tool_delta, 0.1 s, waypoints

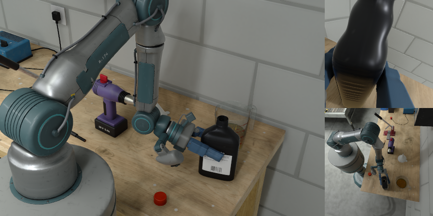R 182 862 1000, 90 34 -29, -31 0 -95, 62. Camera 1846, 1 57 82, 100 -1 0

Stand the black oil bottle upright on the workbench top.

R500500500500499499485
